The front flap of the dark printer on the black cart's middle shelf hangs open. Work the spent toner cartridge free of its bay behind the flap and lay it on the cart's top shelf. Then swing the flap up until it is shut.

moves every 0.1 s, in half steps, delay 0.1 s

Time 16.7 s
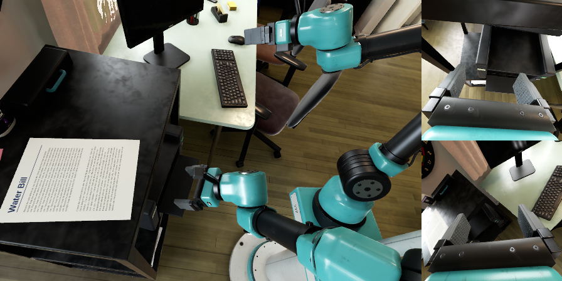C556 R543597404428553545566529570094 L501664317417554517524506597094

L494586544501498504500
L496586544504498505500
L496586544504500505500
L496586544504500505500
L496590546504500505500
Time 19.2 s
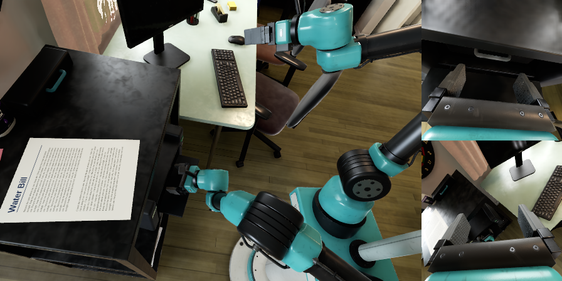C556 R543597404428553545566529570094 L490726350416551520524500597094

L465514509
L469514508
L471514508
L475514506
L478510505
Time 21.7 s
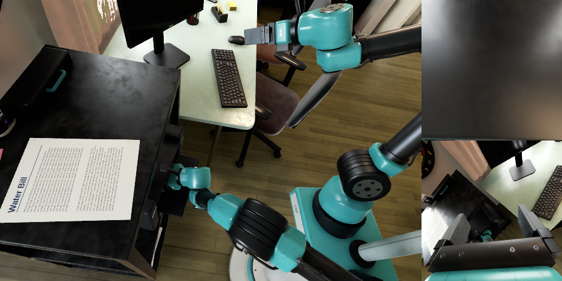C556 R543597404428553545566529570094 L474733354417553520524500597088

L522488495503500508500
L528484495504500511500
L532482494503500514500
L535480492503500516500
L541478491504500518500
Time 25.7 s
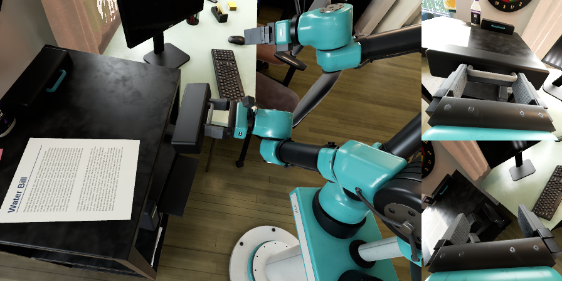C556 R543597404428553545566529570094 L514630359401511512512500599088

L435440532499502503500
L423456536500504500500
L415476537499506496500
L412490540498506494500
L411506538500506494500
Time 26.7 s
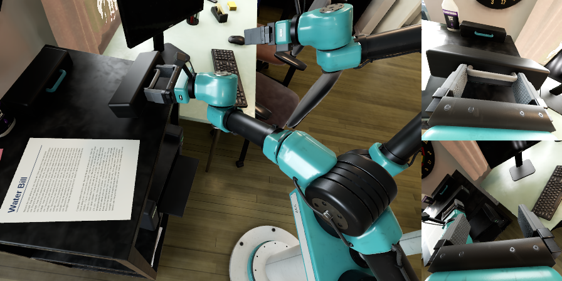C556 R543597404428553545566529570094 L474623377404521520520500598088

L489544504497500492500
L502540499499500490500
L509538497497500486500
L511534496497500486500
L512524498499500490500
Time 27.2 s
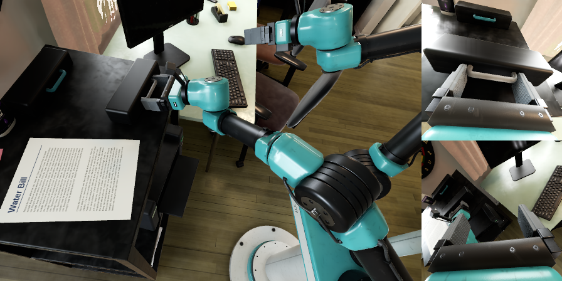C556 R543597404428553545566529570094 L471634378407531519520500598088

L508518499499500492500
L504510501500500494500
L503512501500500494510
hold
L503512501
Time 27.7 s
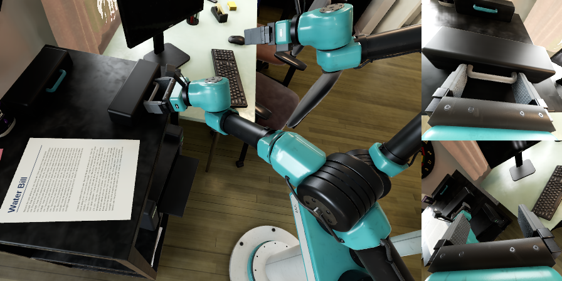C556 R543597404428553545566529570094 L473637378409536519521500598093

hold
hold
hold
L508500497
L515498495
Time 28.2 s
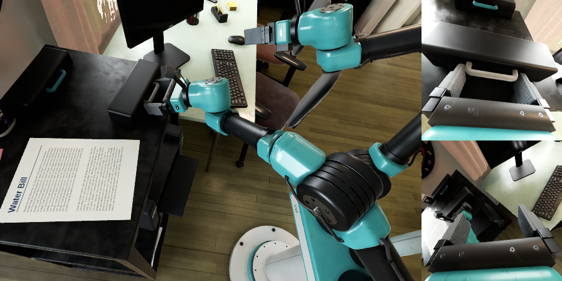C556 R543597404428553545566529570094 L473638378409537519521500598094

L527496493
L539498491
R497508497501500497500 L554506486499498498500
R491518492503498497500 L562516477499496498460
R485534486504496494500 L566532470498494501460
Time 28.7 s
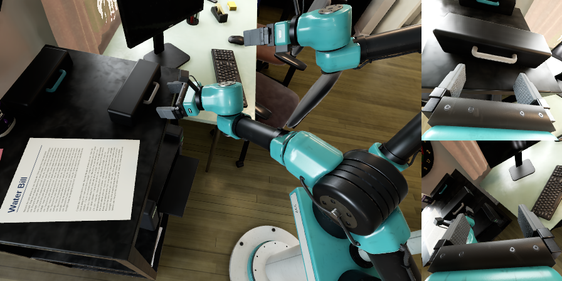C556 R543598404429554546566527570094 L484638375409537518520500598094

R479548482505494490500 L566556463498492501460
R471564476506492487500 L558568460501492502460
R470570472508490485500 L548576455501492502460
R467574471508488485500 L540582455501494504460
R467576471506488487500 L534586455501496504460
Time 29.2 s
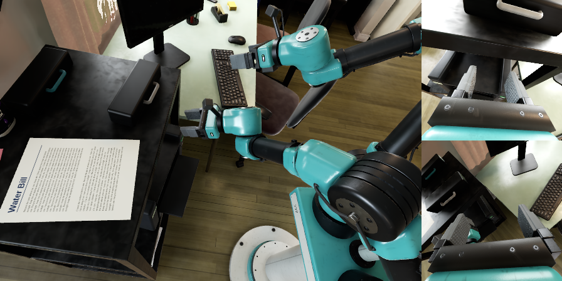C556 R536614397432558544563516576094 L500655364407536512513501599052

R470574472506490487500 L528588457501498504460
R470574472508490487500 L526588458499500504461
R467576471509488489500 L522588459
R467578471507488489500 L518584460501498502500
R470576472507488489500 L520586460501498504500
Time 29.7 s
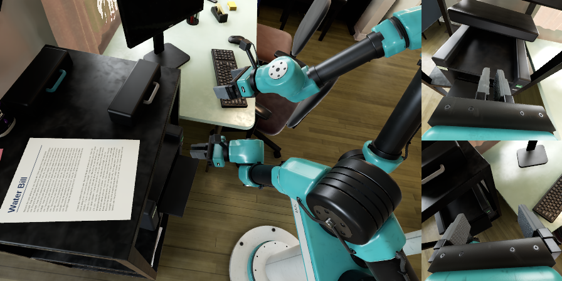C556 R527634390434563541555503583094 L507678352406532512512501599007

R470574472508488491500 L520586458502500506500
R472572473508488491500 L520584460499502504500
R473570475506488492500 L518582460499500504500
R473570475506488494500 L518584460501500504500
R473570475506488494500 L516586459501502504500
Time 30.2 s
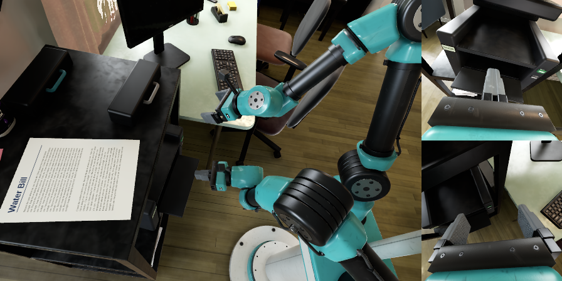C556 R519655382435566538545493589094 L512702341405528512512500599000

R471570476506488494500 L515586457
R469572477506486494500 L513586458501500504500
R467570477505486496500 L508588460
R463566477505488496500 L503592459499498504500
R461564477505488496500 L497592459499498504500
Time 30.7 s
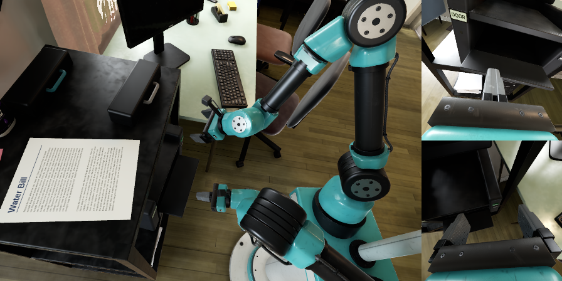C556 R511674376434567534534486593094 L515726330404525512513500599000

R457560478503486497500 L489586461501496504500
R449558481503486497500 L477572470501496504500
R443554481503488497500 L467554482501496504500
R437548483503488495500 L456528494
R434542484504488494500 L450508502
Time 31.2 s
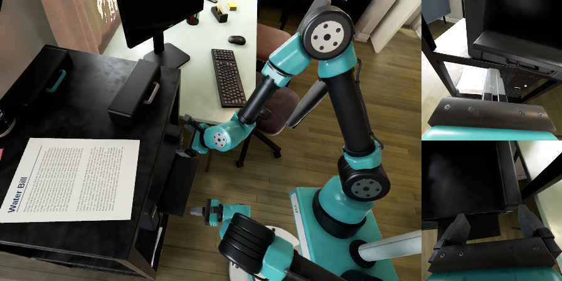C556 R499689370433568529523482596094 L511744322403521509509500600000

R437536487503490497500 L456486506
R443532494502494499500 L466472507
R456528500500496500500 L479456507
R467526502 L484446503
R480524504 L478442505
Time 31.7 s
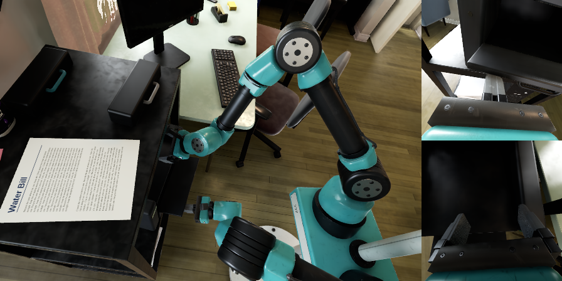C556 R482699368432569525515479597094 L500738323403521509509500600000

R491524503 L473442507
R498518501 L469448508
R502516499 L461454509
R504510499 L457464510
R504504499 L455472511
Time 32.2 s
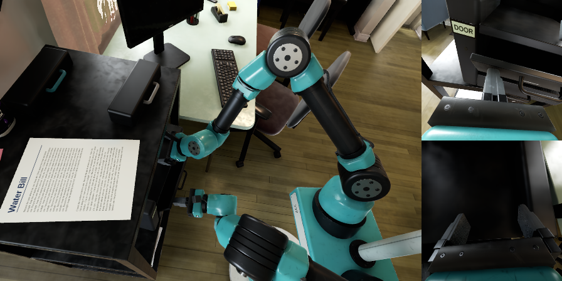C556 R480704368432569525514480597094 L492724325403521509509500600000

R498504501 L516512497
hold
hold
L499498498
hold
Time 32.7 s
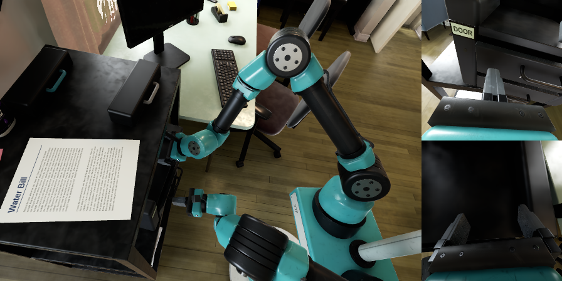C556 R480705369432569525514479597094 L492725325403521509509500600000

L499500498
R500502500 L495496497
R502504499 L487492494
R502508499 L480488492
R502510499 L475486494
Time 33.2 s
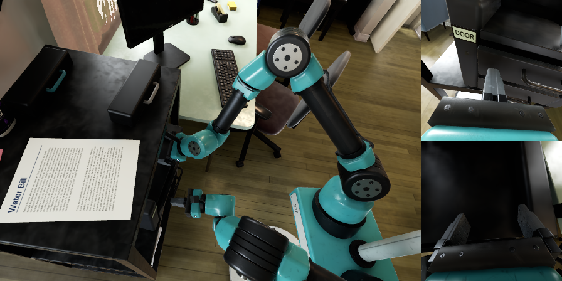C556 R480705369432569525515479597094 L491724324403521509509500600000

R504512499 L472486497
R504514499 L470488499
R504516499 L472494503
R506516498 L474496504
R506518498 L478500505
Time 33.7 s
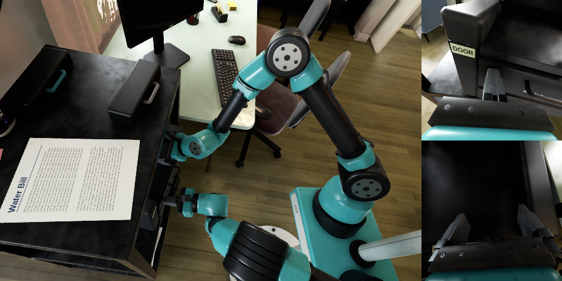C556 R480705369431568524515481597093 L483721324403521509509500600000

L480500504
L480500504
L480500504499500498500
hold
hold
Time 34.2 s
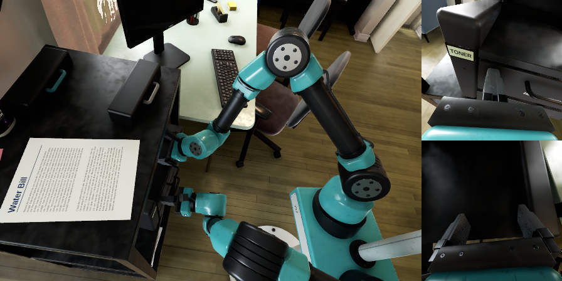C556 R480705369431568524516482597093 L482721324403521509509500600000

R506514498 L486500503
R508506497 L494500500
R511496496 L509500497
R515484495 L527498491499500498540
R525474494503498497500 L547492484499500498540
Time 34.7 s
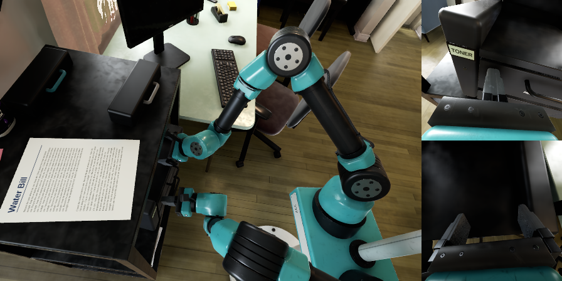C556 R482704368432569525515480597094 L483721324403521509509500600000

R541474491 L561486480499500498540
R557478487 L562484477499500498540
R566486484 L556482477499500498540
R565490485 L544484481499500498540
R553492489 L531488485500500500540
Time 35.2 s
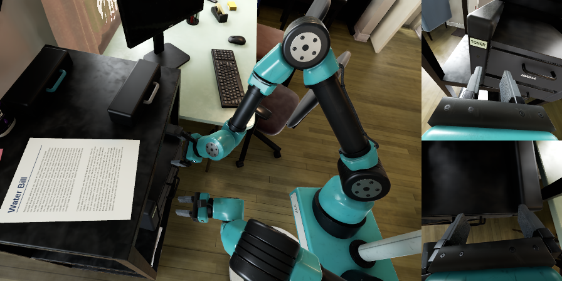C556 R494699365433569525514479597094 L497717319403523509509500600037

R537496492 L516494492500500500540
R523498494 L508498497500500500539
R511500496
hold
hold
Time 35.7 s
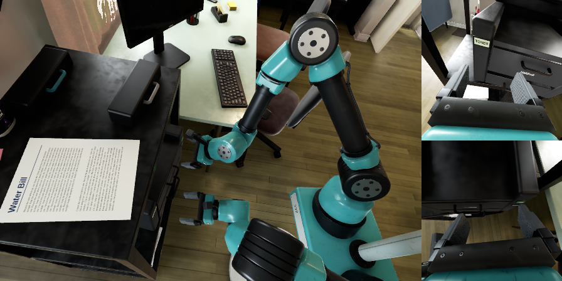C556 R503697363433569525514479597094 L502715317403523509510500600082

hold
hold
hold
hold
hold
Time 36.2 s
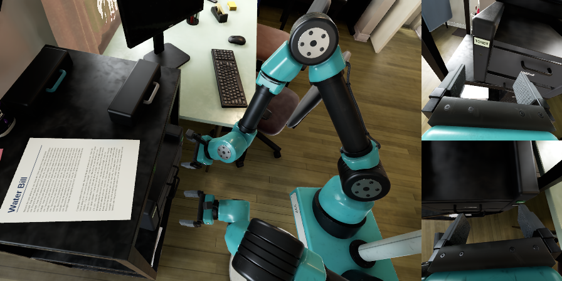C556 R503697363433570525514479597094 L502715317403523509510500600094

hold
hold
hold
hold
hold
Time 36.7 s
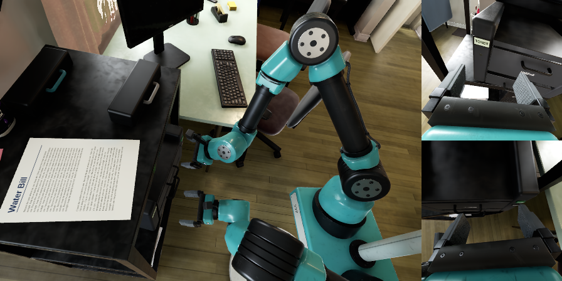C556 R503697363433570525514479597094 L502715317403523509510500600094

hold
hold
hold
hold
hold
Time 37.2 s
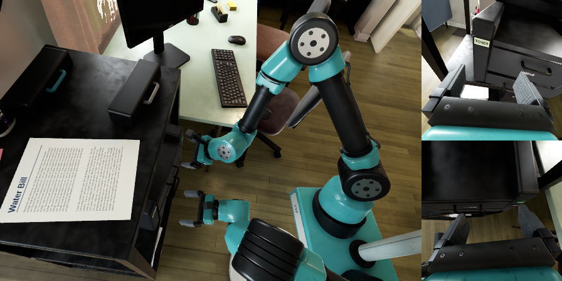C556 R503697363433570525514479597094 L502715317403523509510500600094

done
